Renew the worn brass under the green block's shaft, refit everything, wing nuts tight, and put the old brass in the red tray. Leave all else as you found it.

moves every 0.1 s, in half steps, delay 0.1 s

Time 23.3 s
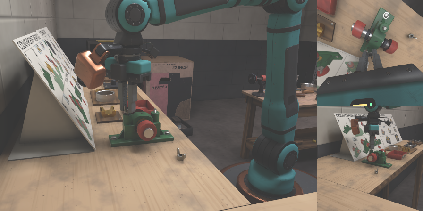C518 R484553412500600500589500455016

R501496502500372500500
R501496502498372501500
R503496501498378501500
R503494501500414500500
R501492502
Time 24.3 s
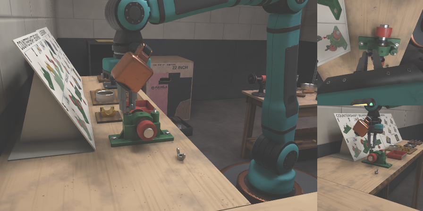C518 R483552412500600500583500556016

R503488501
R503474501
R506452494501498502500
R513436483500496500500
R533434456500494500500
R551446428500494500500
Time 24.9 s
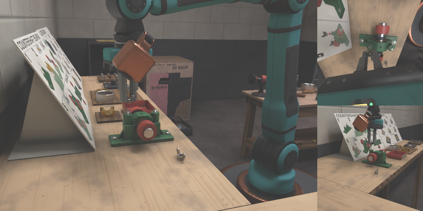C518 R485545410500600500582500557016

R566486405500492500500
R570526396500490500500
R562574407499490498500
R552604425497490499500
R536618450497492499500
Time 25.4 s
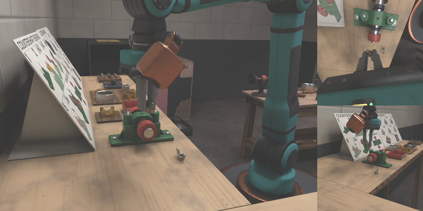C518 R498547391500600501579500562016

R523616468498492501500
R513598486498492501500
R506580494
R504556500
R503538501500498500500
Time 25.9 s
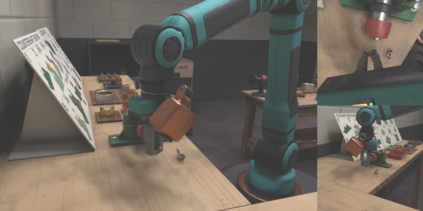C518 R501568385500600500575500566016

R503520501
R501510502500500500520
hold
hold
hold
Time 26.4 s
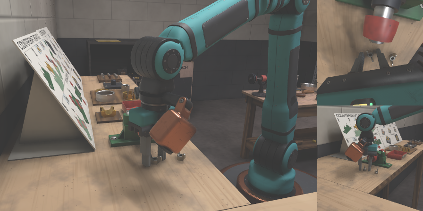C518 R501574385500600500575500566036

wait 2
R501486502
R501476502
R502464503
R502458503500502500500
R502456503498514504500
R500456504496530509500
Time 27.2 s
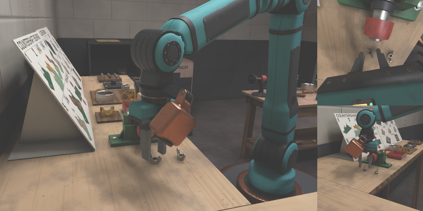C518 R501569385500600500575500566036

R500456509493548516500
R499454514490558519510
R498450522487566521500
R500446528484572521500
R501442538480578521500
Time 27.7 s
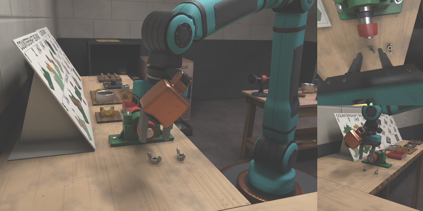C518 R501560387489599496592511537046

R502442545475580521500
R503444554471582521500
R502446556467584523500
R502450561463584521500
R502456565461582520500
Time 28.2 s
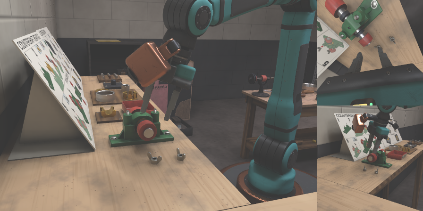C518 R501550395472596491595526483046

R500466569457576517500
R499478572457572517500
R496496566456568516500
R494514559458562515500
R490530543460554511500
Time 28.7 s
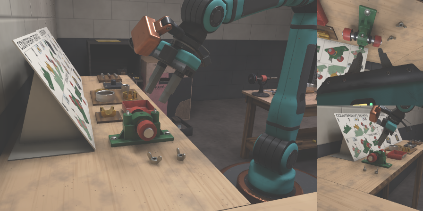C518 R500542410451586484560520422046

R488538527464546509500
R488540516473534506500
R491540508484522504500
R493534504492510502500
R494528501
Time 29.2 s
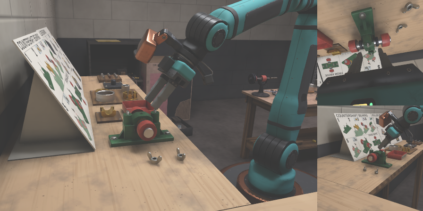C518 R498550416441578481531501405046

R493524499
R492524498
R492520498
R495514498
hold
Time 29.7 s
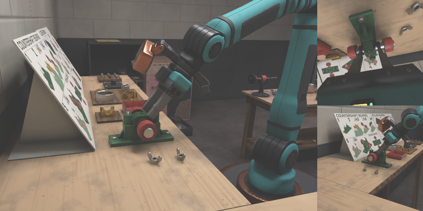C518 R496557416440578481530500404046

R500502500500500500460
R501500502500500500460
R501500502500500500467
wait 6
R501494502
R501486502
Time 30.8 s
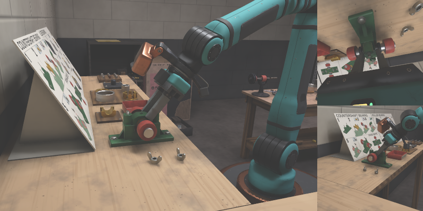C518 R495557416440578481530500405034

R501472502
R501458502
R501446502
R503440498
R509434483501496502500
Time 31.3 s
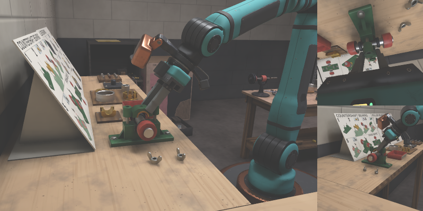C518 R495551416441578481530499404034

R520436463501492502500
R533448428500488500500
R547468400498486501500
R555496377497484499500
R559522368498482501500
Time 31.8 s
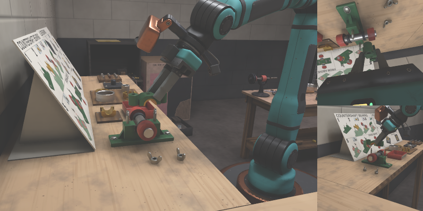C518 R501541403442578478536500407034

R558550371500482500500
R555574382500482500500
R544592406497482499500
R533602433497482499500
R520594463497486499500
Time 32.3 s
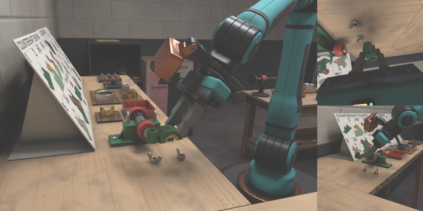C518 R512554378445578471547500412034

R512580481498488501500
R506556494
R504538500
R503520501
R501510502500500500512
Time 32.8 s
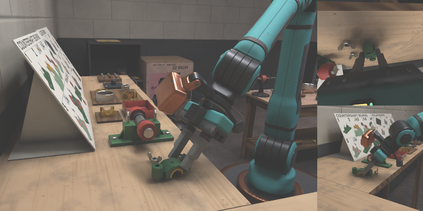C518 R514569374447578466553499415034

hold
R501500502
hold
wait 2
R505488504
R508478507
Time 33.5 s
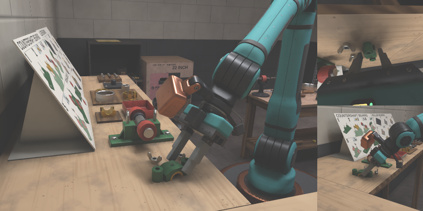C518 R514570374447578467553500415046

R513468511
R514462513
R514452520500502500500
R508438530500506500512
R497424555500512500500
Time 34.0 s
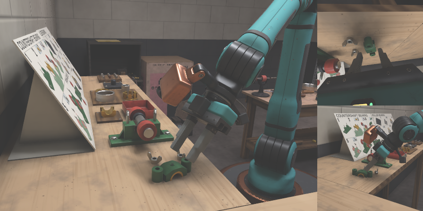C518 R516563377447578467553500415047

R481418575500514500500
R464422599500516500500
R448432612500516500500
R435448620500518500500
R427464619501518502500
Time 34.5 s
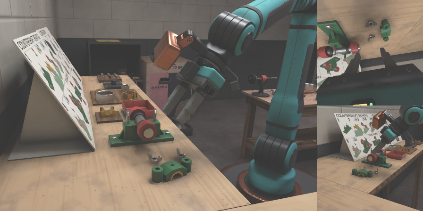C518 R509548395444578472544499410058

R426490609501518502500
R429514591501518502500
R442534560501516502500
R455544535501514502500
R473542513
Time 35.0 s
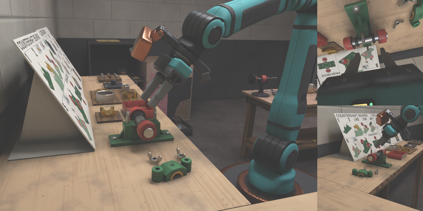C518 R495549414441578479532499405058

R481534504
R490524499
R493516499
hold
R500502500501500502514
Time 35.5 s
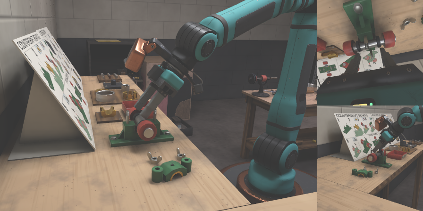C518 R491555414440578481530499404058

hold
hold
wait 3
R501492502
R501484502
R501470502
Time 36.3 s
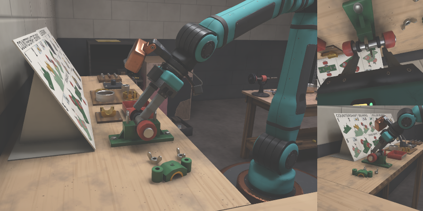C518 R491555414440577481530500404069

R503454501
R503434498
R502420495
R498400480
R494394462
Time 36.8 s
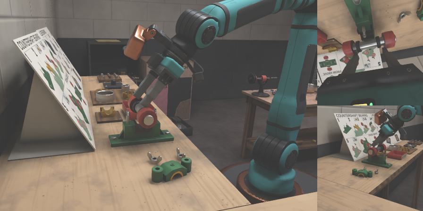C518 R490545414440578481530500405069

R490410430
R486442402
R484486383
R482522379
R484552387
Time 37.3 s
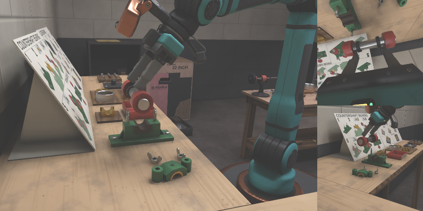C518 R488533396440578482529500404069

R486570398
R490582414
R493586431
R498580455
R500568475
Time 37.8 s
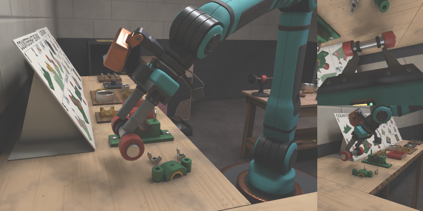C518 R485550375440578482529500404069

R502550492498500501500
R502536499
R504524502
R502514503
R502506503
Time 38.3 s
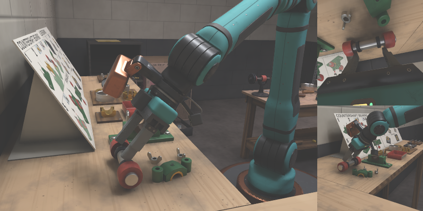C518 R485561373440577481530500404069

R502502503
R504498502
hold
hold
R504498502500500500490
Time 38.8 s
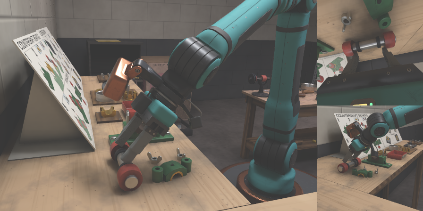C518 R484562373439577481530500404069

hold
R504498502500500500493
R501498502
R504492502499500498503
R506484503
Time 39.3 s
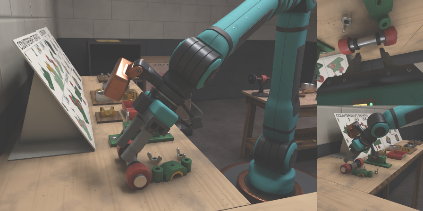C518 R485562373439577481530500404056

R514468513
R523450524
R531432547502500499500
R539420572
R542418598
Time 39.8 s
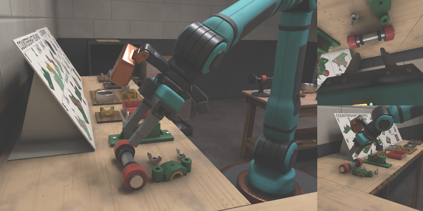C518 R489554378440578481530499404058

R542422619
R541442633501500497500
R534468642
R524512631
R507558606501500497500
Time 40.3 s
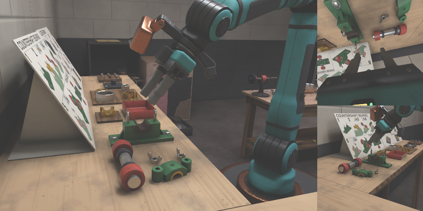C518 R496542401441578481530499405058

R495590567
R487596535503500498500
R486582512
R485562502
R485546497
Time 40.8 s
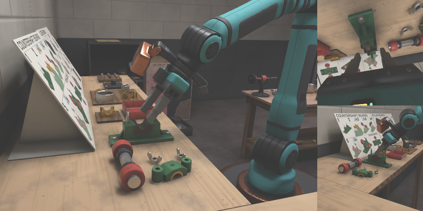C518 R495559416442579481530500405058

R486530496
R492518498
R497510499
R500504500500500500460
R500500500500500500460
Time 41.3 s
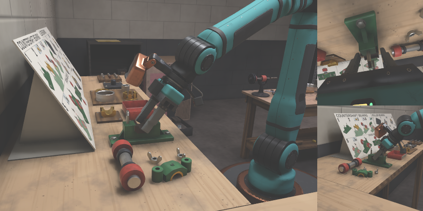C518 R492565415442579482530500405057

R500498500500500500460
R501498502500500500490
R501498502500500500490
R501498502500500500490
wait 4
R501492502
R501484502
R501470502
R500458504
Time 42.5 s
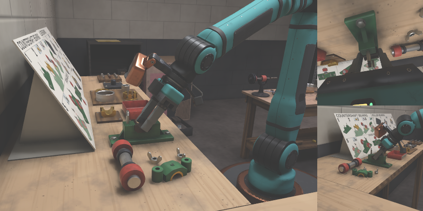C518 R492564415442580482530500405045

R499448519
R497444543
R494448579
R491458611
R488474633
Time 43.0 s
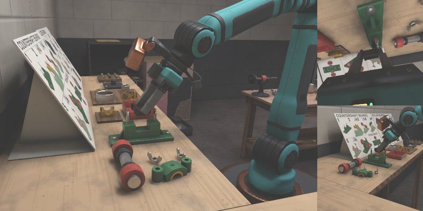C518 R491554423442580482530500405045

R486486646
R486498650
R488510649
R489522635
R490530616
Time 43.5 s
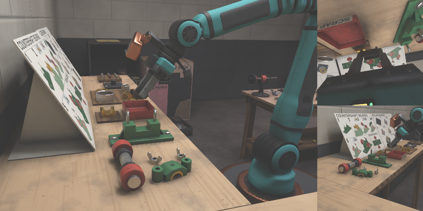C518 R488553453442579481530499405045

R494538584
R498540557
R500530528
hold
hold
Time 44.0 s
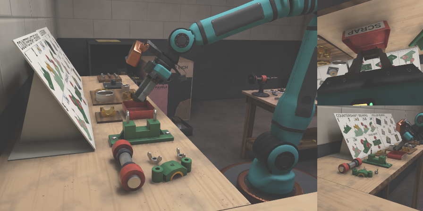C518 R486561468442579482530500405045

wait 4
R502498499
hold
hold
R503512501
R503526501
R502540499
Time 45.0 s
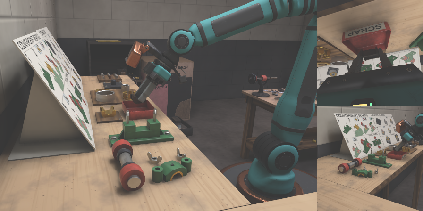C518 R486562468442580482530500405045

R502544499
R503538498
R503528501
R503516501
R503510501500502500513
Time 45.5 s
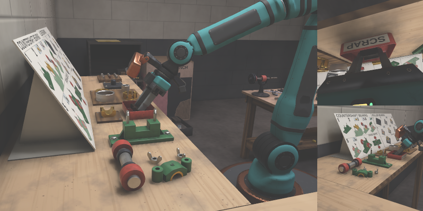C518 R486570468442580482530500405045

hold
hold
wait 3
R505488502
R509480504
R515468506
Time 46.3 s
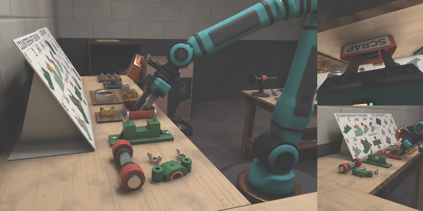C518 R486571468442580482529500404058

R515460503
R502450496
R480444486
R445448472499500498500
R415460459501500497500
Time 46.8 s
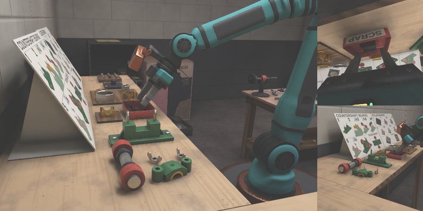C518 R487563468442580482529500404058

R403480454
R407498458501502497500
R432510469
R454518480499502498500
R475514489
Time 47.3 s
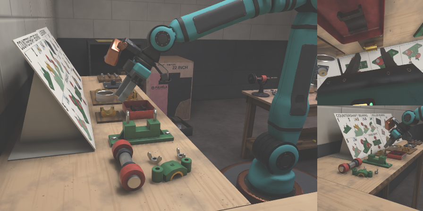C518 R469559459444581483528500404058

hold
hold
R503498501
hold
R501500502
R495512498
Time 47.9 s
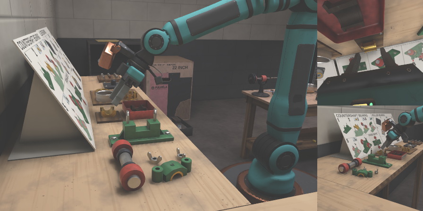C518 R466561458444581483528500404058

R489526497500498500500
R484540495
R482542496500496500500
R486534496
R489524497
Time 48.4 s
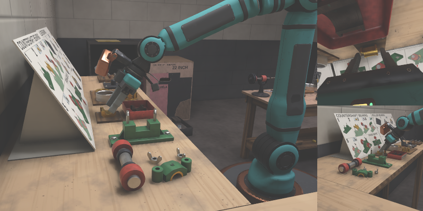C518 R463567457445581483529500404058

R495512498
R499504498
hold
R502498499500500500460
R501498502500500500460
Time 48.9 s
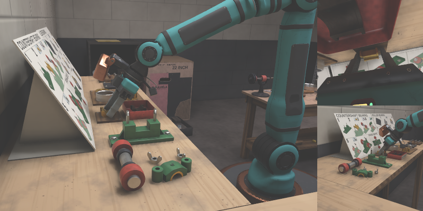C518 R462571456445581482530500405058

R501498502500500500460
R501498502500500500490
R502498499500500500490
R502498499500500500490
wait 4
R501490502
R503480501
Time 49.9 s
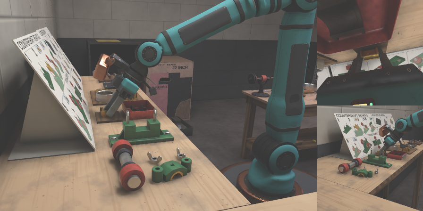C518 R462571456445581482530499405045

R508458493
R517436481
R528412461
R542400444
R552394429
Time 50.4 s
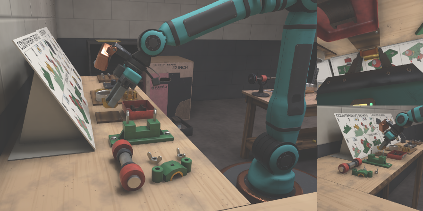C518 R465560453445581482530499405045

R561396417
R567402407
R574414399
R579436391
R582468389
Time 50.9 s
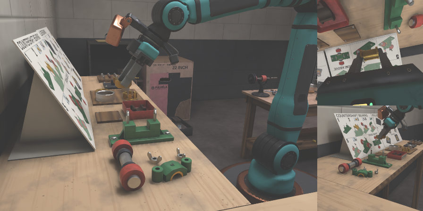C518 R477541436445581483530500404045

R574520399
R561566417
R540594445
R523598468
R511580487
